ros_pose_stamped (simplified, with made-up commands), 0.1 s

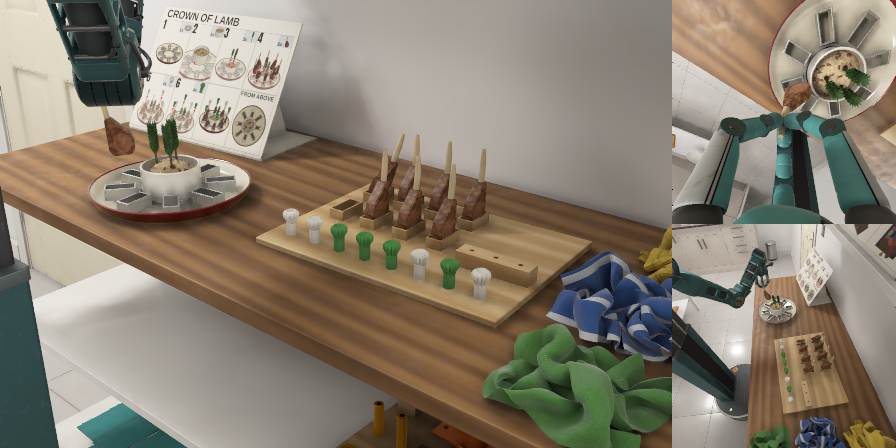R 365 403 1059, -6 3 -100, 9 -100 -4, 4, tips 0 -11 151, 8 5 150, -10 6 151. Base. Camera -402 -833 1415, 68 61 -40, 66 -75 -1
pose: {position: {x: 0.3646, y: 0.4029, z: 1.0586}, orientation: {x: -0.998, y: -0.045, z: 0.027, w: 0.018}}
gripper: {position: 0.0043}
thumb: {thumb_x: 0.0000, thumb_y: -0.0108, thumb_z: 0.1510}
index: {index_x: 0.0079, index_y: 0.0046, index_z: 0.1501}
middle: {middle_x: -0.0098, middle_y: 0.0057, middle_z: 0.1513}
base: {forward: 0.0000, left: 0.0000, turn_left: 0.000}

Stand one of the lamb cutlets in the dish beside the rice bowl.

pose: {position: {x: 0.3576, y: 0.4032, z: 1.0212}, orientation: {x: -0.998, y: -0.044, z: 0.037, w: 0.002}}
gripper: {position: 0.0000}
thumb: {thumb_x: -0.0010, thumb_y: 0.0021, thumb_z: 0.1441}
index: {index_x: 0.0066, index_y: 0.0034, index_z: 0.1489}
middle: {middle_x: 0.0032, middle_y: -0.0093, middle_z: 0.1408}
base: {forward: 0.0001, left: 0.0000, turn_left: 0.000}
